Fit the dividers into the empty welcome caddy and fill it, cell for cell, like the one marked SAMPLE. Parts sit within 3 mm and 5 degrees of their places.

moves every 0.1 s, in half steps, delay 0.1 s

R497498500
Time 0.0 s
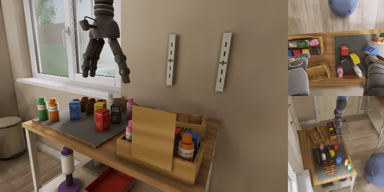C514 R470513383500600500418500558152t500408677i515590678m485590678e524392296

B504500502
B512499507
B523499514
B533499519
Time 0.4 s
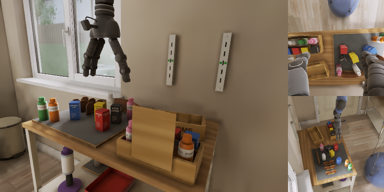C514 R470513389500600501417500556152t500408677i515590678m485590678e526392304

B538499521
B538499522
B533499520
B525499515
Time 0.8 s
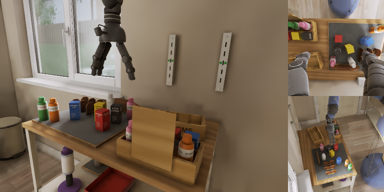C514 R471514411500600500414500551152t500408677i515590678m485590678e532392328

B515499509
hold
hold
hold
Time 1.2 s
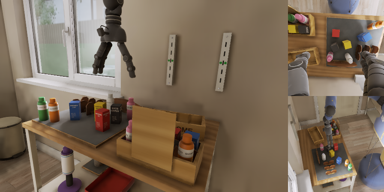C514 R471513415500600500413500549152t500408677i515590678m485590678e533392333

hold
hold
R480506514t500508500i500492500m500492500
R460512527t500512500i500488500m500488500
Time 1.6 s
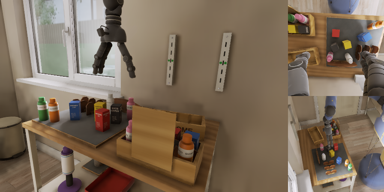C514 R470513415500600500413500549152t500409677i515590678m485590678e533392334

R438520542t500511500i500489500m500489500
R427526554t500509499i500490499m500490499e455520571
R419530560501500501500t500506499i500490499m500490499e447522575
R418528562t500506500i500489500m500489500e446526574
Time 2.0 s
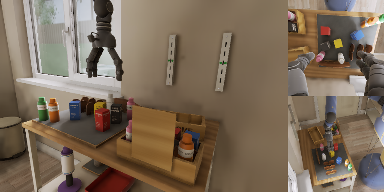C514 R455520427499600500413500549125t500424677i515572678m485572678e522396351

R417530560t500506500i500488500m500488500e442528572
R417530560503500503500t500508500i500488500m500488500e439532569
R417532560t500508500i500488500m500488500e439534567
R418530562t500508500i500488500m500488500
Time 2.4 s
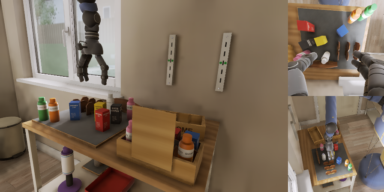C514 R437527441498600500413498550102t500433677i515557678m485557678e507402367

R418532562t500509500i500488500m500488500
R419534560t500509500i500488500m500488500
R431544549504498502500t500510500i500488500m500488500e439540550
R445552538t500509500i500488500m500488500
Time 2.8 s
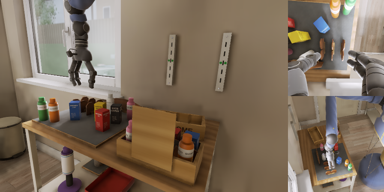C514 R420535454498600500413498549076t500444677i515543678m485543678e492410380

R468548522t500511500i500488500m500488500
R487536510t500512500i500488500m500488500
R494524503t500512500i500488500m500488500
R496516498t500512500i500488500m500488500
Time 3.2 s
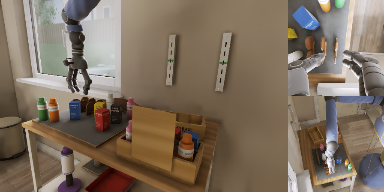C514 R416544458497600501413497549051t500457677i515530678m485530678e488416384

R499508499t500512500i500495500m500495500
R499504499t500512500i500495500m500495500
R497502500t500512500
Rt500502499i500497499m500497499
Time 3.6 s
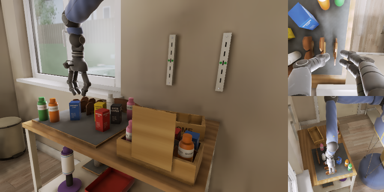C514 R416546458497600502413497549024t500473677i515520678m485520678e488418385

R499500499t500509497i500491497m500491497
Rt500502500i500499500m500499500
Rt500508498i500496499m500496499
Rt500500501i500504501m500504501
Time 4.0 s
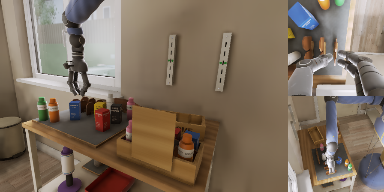C514 R416546458497600502413497549015t500478676i515516677m485516677e488418384

Rt500501500i500499500m500499500
Rt500505499i500496499m500496499
R496496498t500500501i500501500m500501500
R493496498i500504501m500504501
hold
